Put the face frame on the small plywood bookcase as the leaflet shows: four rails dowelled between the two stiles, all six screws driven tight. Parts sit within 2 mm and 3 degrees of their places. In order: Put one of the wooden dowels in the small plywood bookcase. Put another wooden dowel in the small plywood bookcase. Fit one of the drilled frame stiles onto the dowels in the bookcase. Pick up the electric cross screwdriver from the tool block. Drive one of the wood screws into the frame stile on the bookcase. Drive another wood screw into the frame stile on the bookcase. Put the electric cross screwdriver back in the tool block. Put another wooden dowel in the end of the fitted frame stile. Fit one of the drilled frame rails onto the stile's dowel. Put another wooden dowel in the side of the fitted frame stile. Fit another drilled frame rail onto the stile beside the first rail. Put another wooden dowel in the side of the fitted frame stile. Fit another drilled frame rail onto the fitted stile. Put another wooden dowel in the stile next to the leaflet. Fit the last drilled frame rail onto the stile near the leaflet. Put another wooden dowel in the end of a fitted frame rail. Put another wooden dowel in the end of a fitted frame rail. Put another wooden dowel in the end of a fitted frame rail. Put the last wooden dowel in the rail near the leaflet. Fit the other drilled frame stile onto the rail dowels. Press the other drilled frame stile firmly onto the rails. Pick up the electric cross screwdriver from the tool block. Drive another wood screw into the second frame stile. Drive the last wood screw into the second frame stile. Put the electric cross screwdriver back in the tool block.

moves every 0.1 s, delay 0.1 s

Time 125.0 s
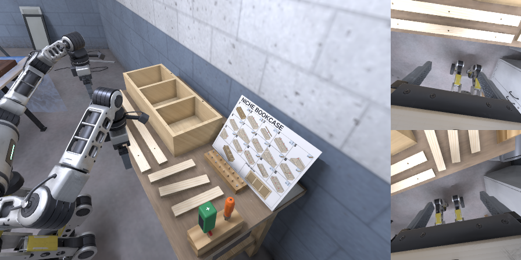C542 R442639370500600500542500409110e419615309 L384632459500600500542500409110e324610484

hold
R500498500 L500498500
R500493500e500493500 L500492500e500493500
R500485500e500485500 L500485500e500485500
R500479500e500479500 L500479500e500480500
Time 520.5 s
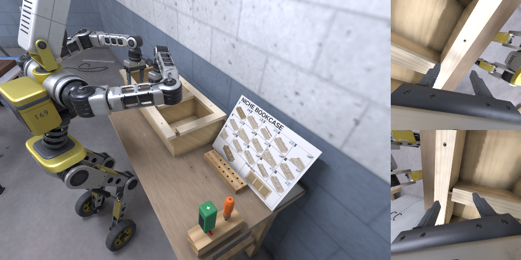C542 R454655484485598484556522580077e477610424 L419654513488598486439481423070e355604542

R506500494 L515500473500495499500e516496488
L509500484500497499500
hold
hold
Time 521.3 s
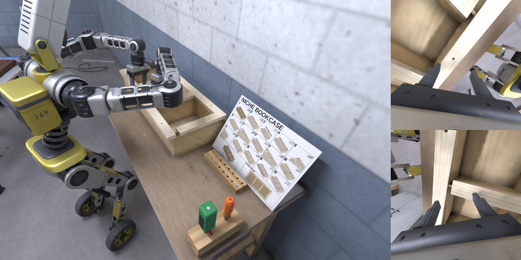C542 R456655481485598483554522581077e478610420 L425654503490598486444483419070e363603536

B500500471
R501500499 L501500499 B500500456
R501500498 B500500444
B500500436
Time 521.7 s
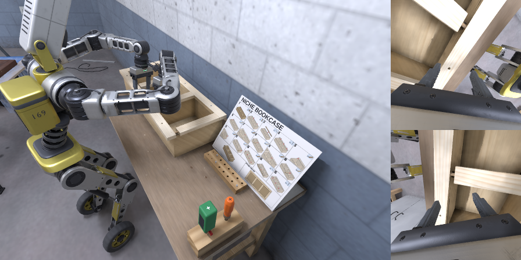C542 R461655470484598485562522575077e476610410 L431654495488598487436483425070e371603535

R500500499500501500500 B500500432
B500500432
B500500437
L500500500 B500500445
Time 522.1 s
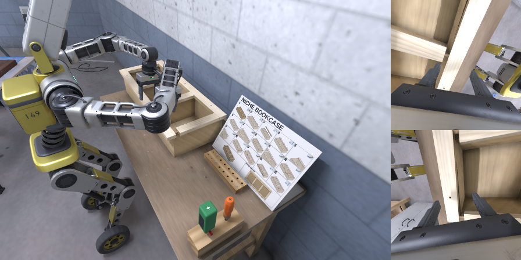C542 R466655447481598489577522560077e469610385 L442654477486598490422483439070e391603529

R500500501 B500500457
B500500472
R500500501499499500500 B500500488
R500500502 L500500501
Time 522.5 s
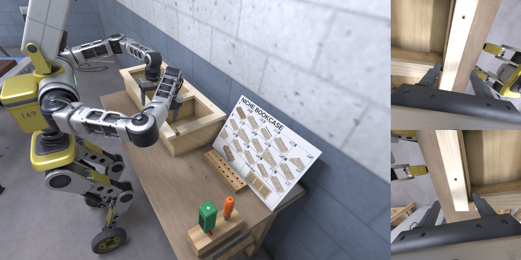C542 R467655434480598491583522551077e461610370 L447654467485598492416483449070e404603523

hold
hold
hold
R499500500500500498510 L500501500500500500512
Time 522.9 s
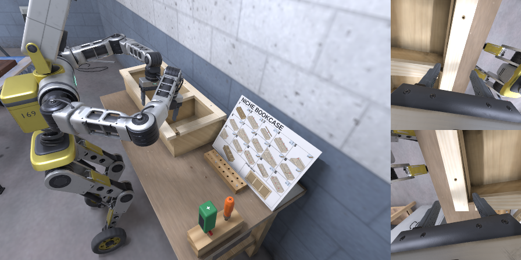C542 R467655435480597490583522552077e461610370 L447654467485598491416483449070e404603523

R499500501500500497500 L499502501
R499499500500500497500 L499502501
R498499500501500497500 L500502501500499500500
hold
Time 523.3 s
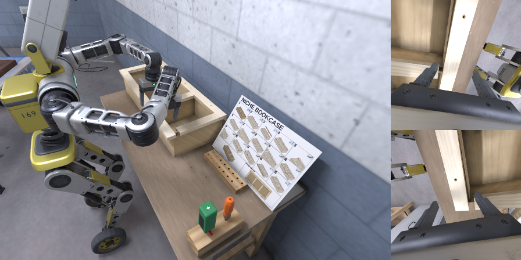C542 R466655435484598490583519552087e461610370 L447655467485598491416483449082e404603523

R500500501500500499500 L499501500
hold
L500500500
R500501500 L500501500499500500500
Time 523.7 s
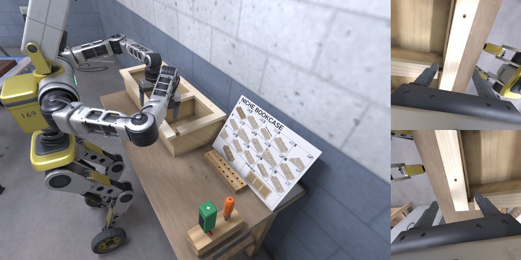C542 R466655435485598491584517552087e461609369 L446655467485598491416483448082e404603523

R501507500498500503500 L501506500498500503500
R502514501496500506500 L502513501496500506500
R503521501494500509500 L504522501494500509500
R504526501493500511500 L504526502493500510500
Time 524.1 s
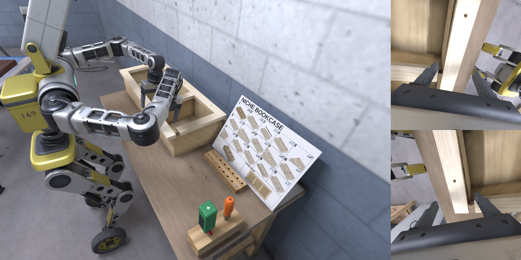C542 R467659435479597487582524551087e462611371 L447659468479597487418475449082e405606523

R503526501494500510500 L502526501494500509500
R500524500496500507500 L500524499496500507500
R496521497 L497521497498500504500
R494518496500500501500 L495518496
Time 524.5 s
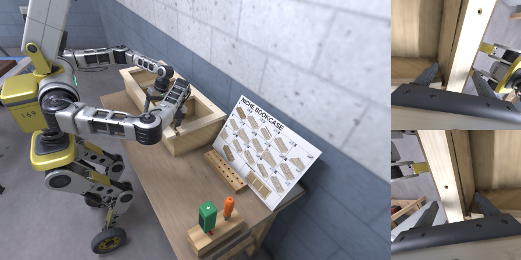C542 R467670435467592479578539549087e463617378 L448670468467592479422461451082e406615520

R495514497 L495514497
R497510498 L496510498
R498506499 L498506499e500498501
Re500497500 Le500496501
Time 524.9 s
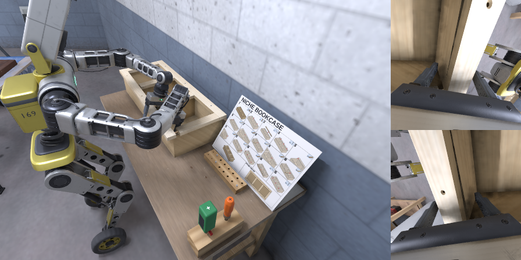C542 R465676434466592479578539549087e462620377 L446676466467592479422461452082e406619520

hold
R500499500
hold
hold
R500499500499500500460 L500499500500500500460
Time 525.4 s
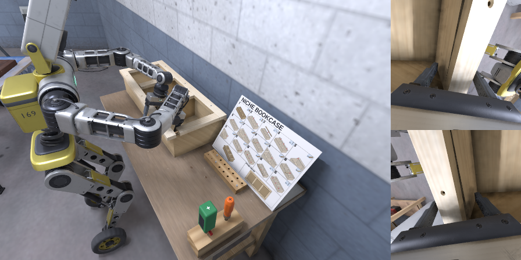C542 R465676434467592479578539549087e462619376 L446676466467592479422461451082e406618520

R500499500499500501460 L500499500500500501460
R500499500499500501460 L500499500500500501460
R498500499498500503460 L498499499499500502460
R496501498498500504460 L497500499498500503460
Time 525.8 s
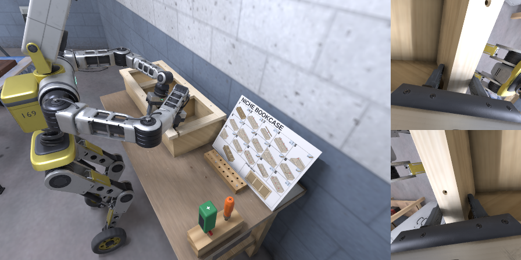C542 R466675435468593480579538549055e463619377 L447676467467592480422462451053e406618520

R497501498497500504460 L497500499497500504460
R497501498497500505460 L498500499497500505460
R497501499
R497501499496500506500 L498500499496500505500
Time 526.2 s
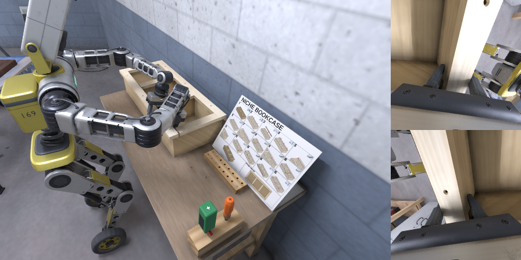C542 R467675435467592480579538549053e463619377 L447675467467592480422462451052e406618520

hold
hold
L497500499497500505500
hold
R497501499
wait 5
R497500499498497506500 L497499499494504505500
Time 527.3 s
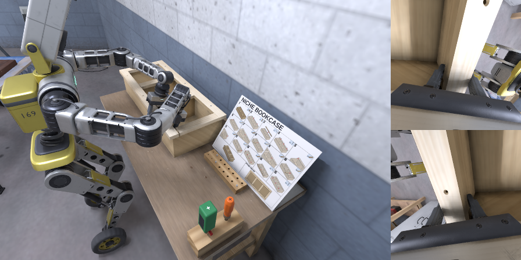C542 R467675435467592479578539549052e463619378 L447675467467592479422461451051e406618519

R498499499499493508500 L498499499492507505500
R498499499500490509500 L498498499490510505500
R498498500501488509500 L497498499490512505500
R498498500502487509500e502497510 L497499499490513505500
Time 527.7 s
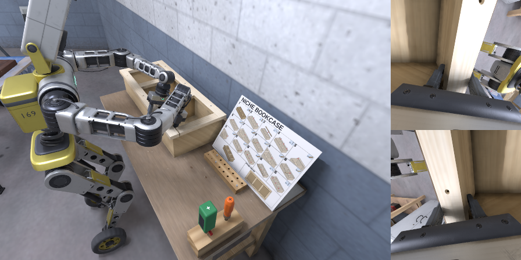C542 R467675435465591479574541553052e463619379 L447675467464590477420457457052e406619519

R499499500502487509500 L498499498490513504500
R499499500500490508500e501496508 L498500498491510504460
L497501498494507504460
R498501499499495505500 L497501498495505503460
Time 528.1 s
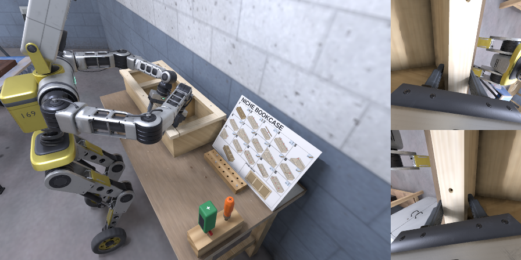C542 R467674435462590477566543562055e463617380 L447674467460588474417453470055e407620517

L497501498496505503500
hold
hold
hold
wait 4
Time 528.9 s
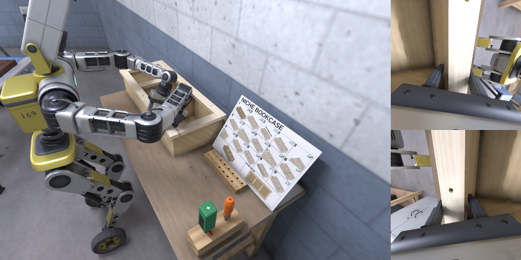C542 R467674435462590477565543562054e463617380 L447674467460588474417453470055e407620518

hold
R499500500500492506500 L497501498494508503500
R499500500502489508500 L498500498492511502500
R499499500503487509500 L498500499490514502500
R499499499502486509500 L498500499490515502500
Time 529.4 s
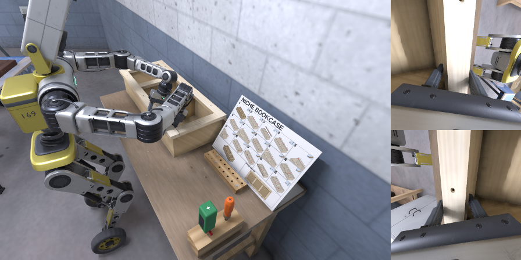C542 R467674435461589477560543567054e463617381 L447674467460588473415453476056e407621517

R499499499502485509500e501498510 L498499500490515502500
R499499499502485509500e502493512 L498499501490515503500
R499499500502488508490 L497500501492512503460
R498500500501491507460 L497501500495509503460
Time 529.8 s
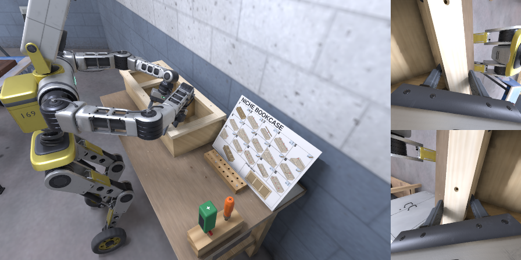C542 R468673435460588476550544575058e463615382 L448673467458586471412453490059e407621516

R498500500501492506490 L497502500496507503460
R498500500500493505490 L497502500496507503460
R498500500500493505490
hold
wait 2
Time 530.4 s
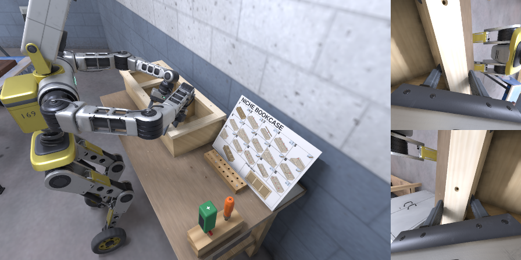C542 R468673435459588475549544575058e464615382 L448673467457585471412453491059e407622516

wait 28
R498500500501494505518 L497502501496507503518
hold
L497502500497506502500
L499500500
hold
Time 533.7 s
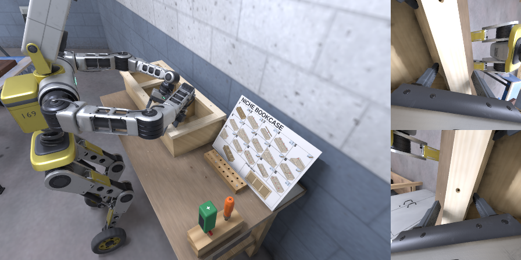C542 R467673435457587474544545577076e464615383 L447673467454584471413451496077e408622515

R502497501499501499500 L502497502500499501500
R504492503498504498500 L504492503502496502500
R507482504498509494500 L506483504506492501500
R508472504499514489500 L508474505509488499500
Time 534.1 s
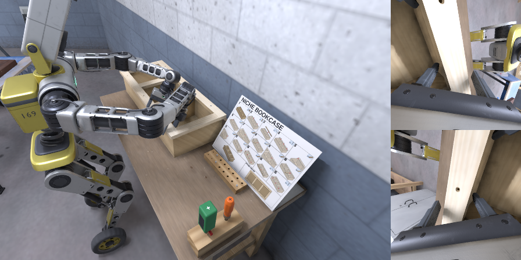C542 R468671436457587474546546576076e464615384 L448672468453583471414450494077e408622514

R506466498501517484500 L504468506513486494500e495473515
R504465490503519481500 L498466506516484488500
R507471474502522482500 L488471512515485488500
R513481458500524487500 L479480522511487491500e479476536
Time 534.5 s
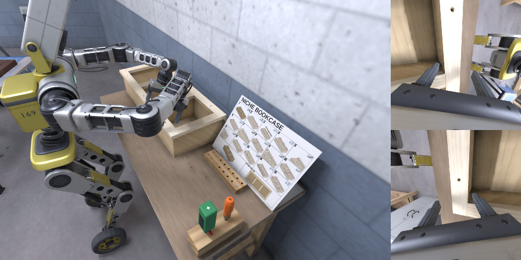C542 R471658435473595484572531562076e462606375 L449659470467592479414462468077e406611520

R518489448498525491500e481494452 L474487531508489494500
R520493443497525494500e479496456 L471492536505490497500
R521494441497525495500 L469494539504490499500
R522495441498526495500 L469496539504490499500
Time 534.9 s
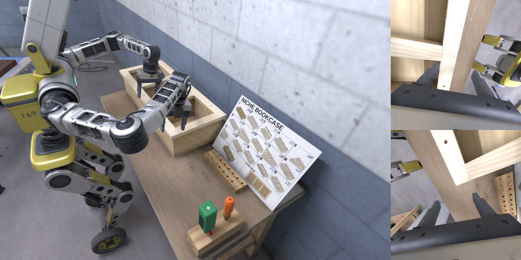C542 R478651413484598490594518530076e454603354 L438652482480597487418476448077e395603537

R521494441498526495500 L469495539504490499500
R521494441498526495500 L468495540503490499500
R521495441498526495500 L468495540503490498500
R522495441498526495500 L469495539504490498500e455497523
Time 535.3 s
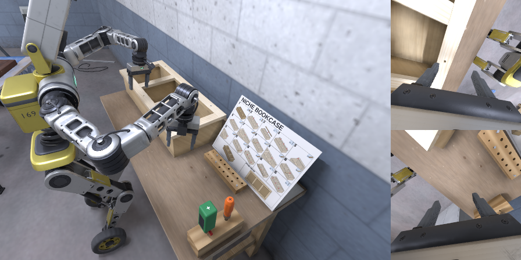C542 R487649387488599494599511490076e444606340 L425650499485598490426482435077e378602551

R522494441499526495500 L469495539504490499500e454497519
R522494441499526495500 L469495539503490499500e452499516
R521494441499525495500 L469495539503490498500
R521494441500525496500 L469495539503490498500
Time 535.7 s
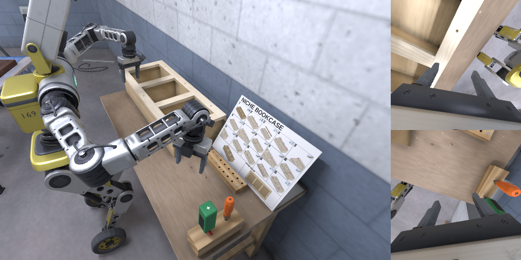C542 R498646358493600497585504448076e436608332 L409647518490599493438489422077e351602561

R522494442501526496500 L469495538503491498500
R522495445500525496500 L471495537503491498500
R517496456500519497500 L477496529502492498500
R512497470500513497500 L484497520502495499500
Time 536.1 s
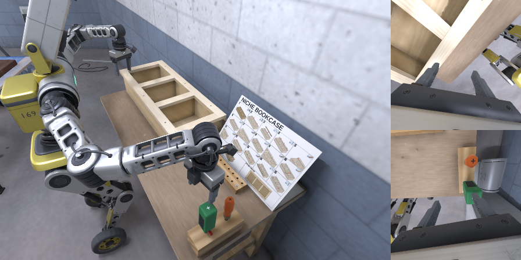C542 R506644336497600499563501422076e438607333 L397645533495600496449494414077e335604563

R508498484500507498500 L492498511501497500500
R504499495
R501500500499500500500
hold
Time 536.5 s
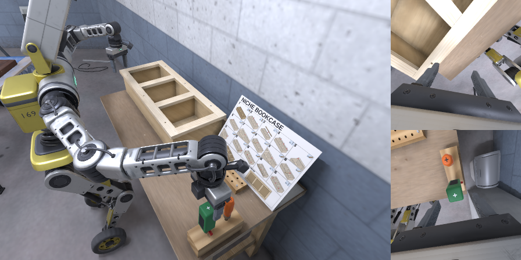C542 R509643327500600501552501415076e440606335 L393644538496600497453495412077e328605562

R500500501500500500490
hold
hold
hold
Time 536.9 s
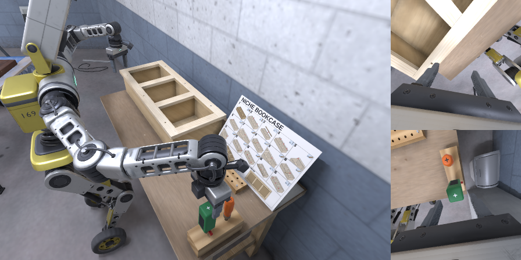C542 R509643327499600500552500415066e440606335 L393644538496600497453495412077e329605562

hold
R501503500
R502507501
R502515502499500499500e497500497
R502523502
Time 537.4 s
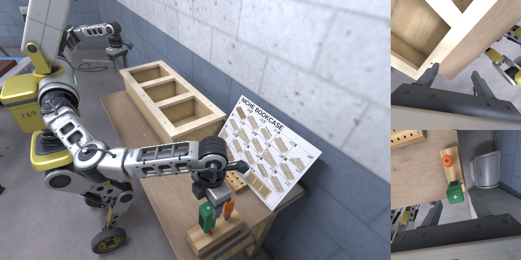C542 R510645328500600500552500415066e440606335 L393644538496600497453495412077e329605562

R501528500
R500531500 L500500500
R500530500
R500529500
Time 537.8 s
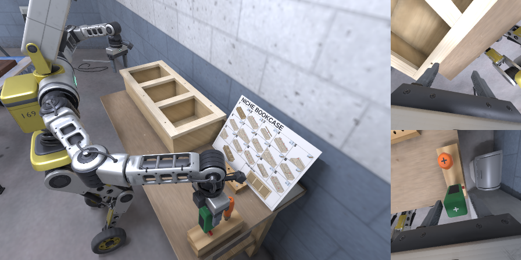C542 R510660328500600499552499415066e438609333 L393644538496600497453495412077e329605562

R500525499
R500519499
R500512500
R500507500
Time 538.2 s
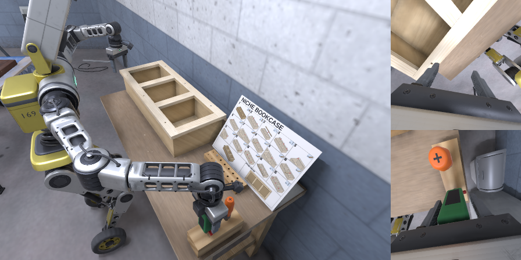C542 R510668328500600499552499415066e438611333 L393644538496600497453495412077e329605562

R500503500
R500501500
hold
hold
R500500500500500500460
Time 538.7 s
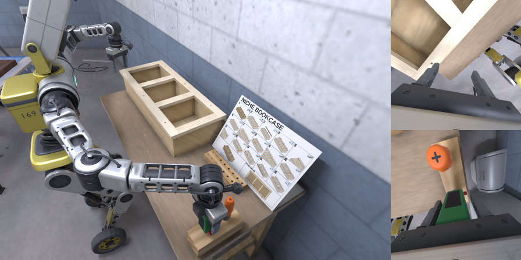C542 R510669328500600499552499415066e438611333 L393644538496600497453495412077e329605562

R500500500500500500460
R500500500500500500460
R500500500500500500490
R500499500500500500490
R500496500500500500490
R500490500
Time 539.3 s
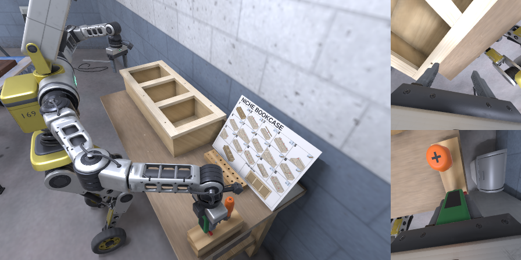C542 R510669328500600499552499415042e438611333 L393644538496600497453495412077e329605562

R500481500
R500473500
R500466500
R500462501
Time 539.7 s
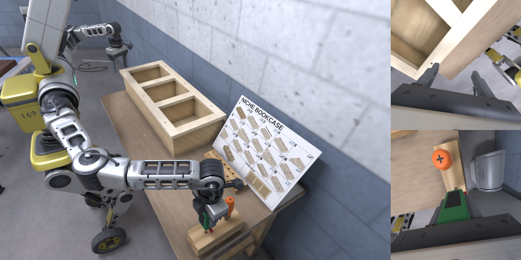C542 R510662328500600500552499415042e438610333 L393644538496600497453495412077e329605562

R500462502
R501465506
R503474515
R505485526
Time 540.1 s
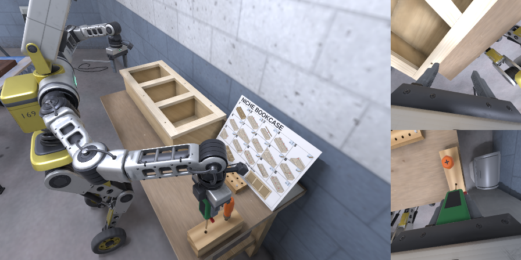C542 R510646329501600500552499415042e440606335 L393644538496600497453495412077e329605562

R507497539500501500500
R508505546e508497508
R509507548500501500500e510496511
R509506548
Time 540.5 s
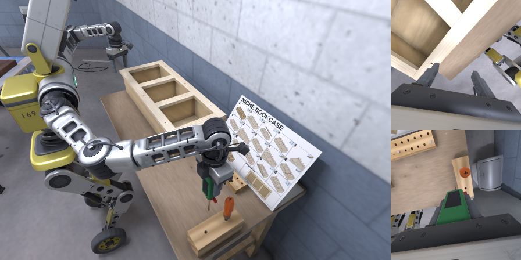C542 R513644344500600499551499414042e443605338 L393644538496600497453495412077e329605562

R509507549501502500500
R509507549
R509507548500501500500
R509507549500501500500
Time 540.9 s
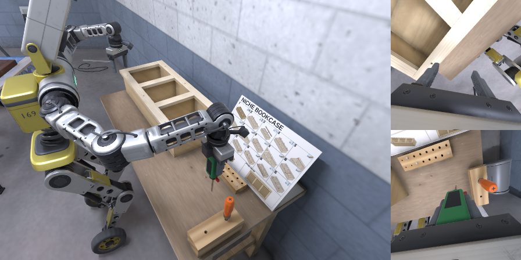C542 R517648365500600500549500413042e449605345 L393644538496600497453495412077e329605562

R509507549
R508507548500501500500
R509506548500502500500e514498531
R509506548e515497535
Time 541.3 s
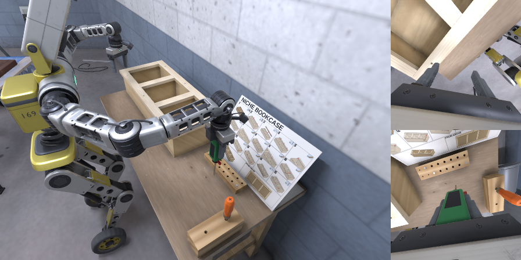C542 R521652390500600499548500412042e458605360 L393644538496600497453495412077e329605562

R509506546501501500500e512499535
R507506541
R505504530500501500500
R503502518
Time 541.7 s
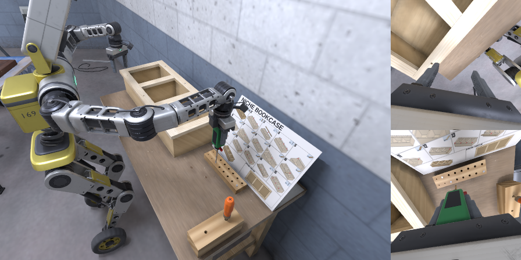C542 R524654407500600500546500411042e462605372 L393645538496600497453495412077e329605562

R501500508
hold
hold
hold
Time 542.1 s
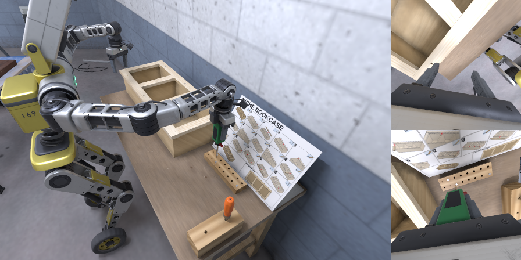C542 R525655412500600500546500411042e463605377 L393644538496600497453495412077e329605562

R500502499
R500506499
R499509498
R499510498
R499510499
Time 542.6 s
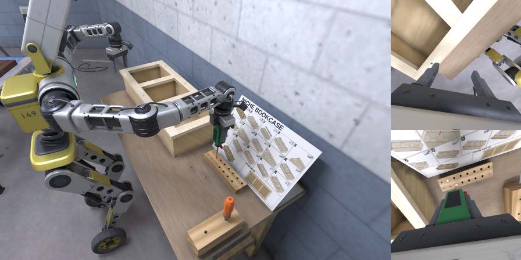C542 R525659411500600500546500411042e462607376 L393644538496600497453495412077e329605562

R500508500
R500505500
R500505500
hold
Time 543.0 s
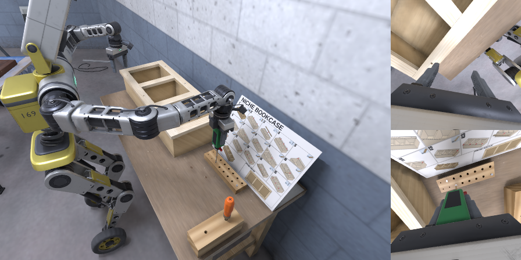C542 R525661411500600500546500411042e462608375 L393644538496600497453495412077e329605562

hold
R500505499
hold
hold
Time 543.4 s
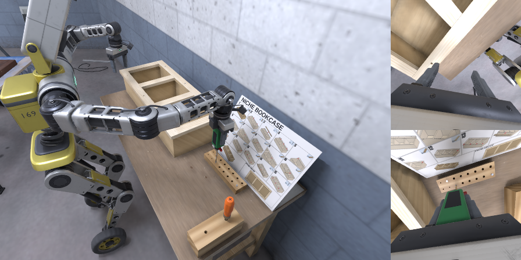C542 R525661411500600500546500411042e463608376 L393644538496600497453495412077e329605562

hold
hold
hold
R500499499
